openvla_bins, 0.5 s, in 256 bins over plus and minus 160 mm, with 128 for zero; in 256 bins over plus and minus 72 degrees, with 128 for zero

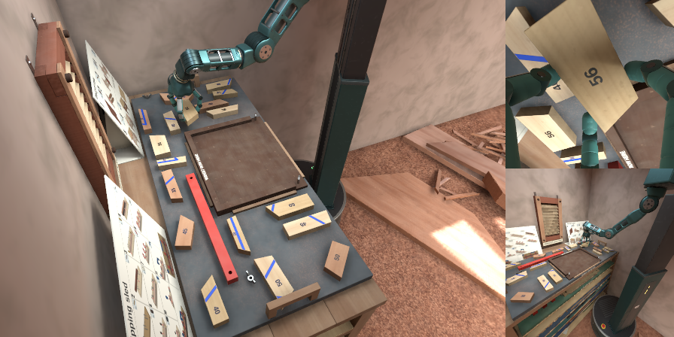R -263 -220 1281, -1 69 72, 84 40 -37, 69, tips 0 -41 152, 41 24 152, -35 20 151. Base. Camera 872, 1 -69 -72

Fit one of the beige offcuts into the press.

177 190 71 129 134 132 94 128 128 128 128 128 128 128 128 128 128 128 128
